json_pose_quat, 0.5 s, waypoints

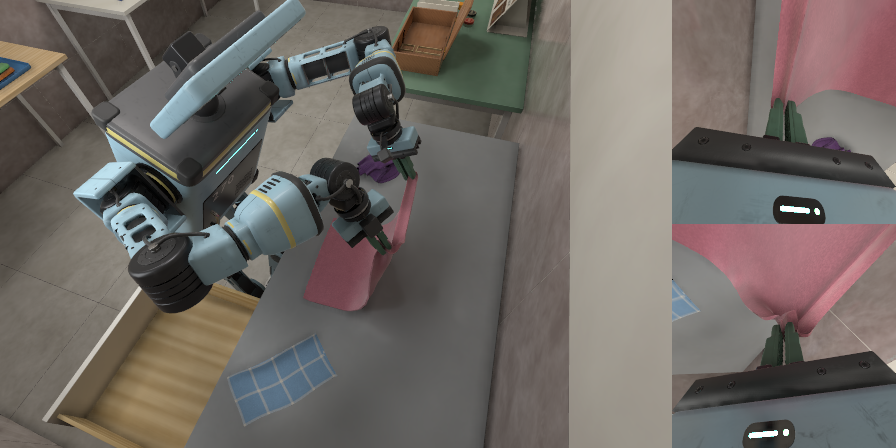R 583 -67 1124, 50 7 -87, 42 86 30, 5. L 554 157 1120, 48 7 -87, -87 -12 -49, 5. Base. Camera 705 -457 1792, -30 49 -82, 88 47 -4
{"right": {"position": [0.583, -0.067, 1.124], "rotation": [0.239, 0.250, 0.933, 0.099], "gripper": 0.005}, "left": {"position": [0.554, 0.157, 1.120], "rotation": [0.190, -0.728, 0.637, -0.165], "gripper": 0.005}, "base": [0.000, 0.000, 0.000]}

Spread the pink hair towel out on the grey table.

{"right": {"position": [0.623, -0.067, 1.244], "rotation": [0.378, 0.152, 0.907, 0.105]}, "left": {"position": [0.590, 0.170, 1.240], "rotation": [0.291, -0.698, 0.605, -0.248], "gripper": 0.004}}
